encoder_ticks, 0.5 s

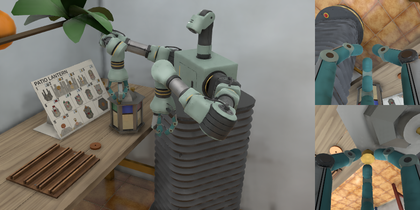R joints 107 40 -87 125 -110 115 85, 378 -155 195, 0 0 -100, -79 61 0, 25, tips 0 -20 146, 17 11 146, -18 10 146. L joints 100 54 -72 133 -115 131 61, 337 235 209, 0 0 -100, 90 44 0, 19, tips 0 18 146, 15 -9 146, -14 -9 147. Torso joints 291. Base. Camera 831 1256 854, -38 -82 -43, -91 41 1
3265,2504,1061,3469,800,3361,3017,25,0,-20,146,17,11,146,-18,10,146,3189,2666,1226,3563,738,3541,2743,19,0,18,146,15,-9,146,-14,-9,147,291,0,0,2048

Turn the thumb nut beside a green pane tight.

3320,2506,989,3470,853,3283,2169,26,0,-21,146,18,11,146,-18,11,146,3189,2665,1226,3563,738,3541,2743,19,0,18,146,15,-9,146,-14,-8,146,291,0,0,2048
